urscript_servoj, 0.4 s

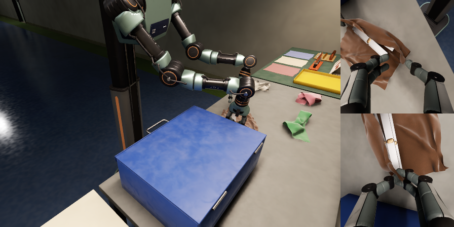R joints 31 -10 59 6 -91 11, 561 -94 881, -5 24 -97, 99 -10 -8, 0, tips 0 -2 141, 12 5 145, -12 1 143. L joints 31 -4 59 19 -101 -46, 532 112 897, -20 -37 -91, -66 74 -16, 35, tips 0 26 145, 12 -26 147, -12 -25 147. Torso joints 849. Base. Camera 541 -968 1458, -29 79 -54, 94 35 0
servoj([0.5325, -0.1716, 1.0274, 0.1005, -1.5953, 0.1993]) # right
rq_move(255) # right
set_thumb([0.000, -0.002, 0.141]) # right
set_index([0.012, 0.005, 0.145]) # right
set_middle([-0.012, 0.001, 0.143]) # right
servoj([0.5400, -0.0778, 1.0376, 0.3258, -1.7597, -0.7980]) # left
rq_move(185) # left
set_thumb([0.000, 0.026, 0.145]) # left
set_index([0.012, -0.026, 0.147]) # left
set_middle([-0.012, -0.025, 0.147]) # left
set_torso([0.849])
set_base([0.000, 0.000, 0.0000])

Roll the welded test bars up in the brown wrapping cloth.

set_thumb([0.000, 0.018, 0.128]) # right
set_index([0.012, -0.014, 0.134]) # right
set_middle([-0.012, -0.013, 0.135]) # right
servoj([0.5089, -0.0700, 1.0457, 0.3230, -1.7104, -0.9581]) # left
rq_move(209) # left
set_thumb([0.000, 0.020, 0.145]) # left
set_index([0.012, -0.020, 0.147]) # left
set_middle([-0.012, -0.019, 0.147]) # left
set_base([0.000, 0.000, 0.0001])
